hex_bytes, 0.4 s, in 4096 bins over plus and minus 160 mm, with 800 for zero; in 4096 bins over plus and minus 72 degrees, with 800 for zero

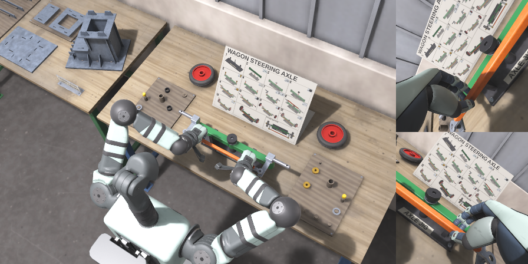R -6 1614 809, -18 94 28, 55 -14 83, 7, tips 13 29 104, 20 50 104, 6 49 105, -8 36 46. L -171 1617 923, -8 97 22, -56 14 -82, 7, tips 13 -29 104, 21 -48 106, 5 -49 105, -8 -37 47. Base. Camera 1743, -10 86 51, 99 11 0

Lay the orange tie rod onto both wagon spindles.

7D980B8357FE81C800FFF8008008008008008008008008008008008008198028127F67E07F9FFF800800800800800800800800800800800800800800800
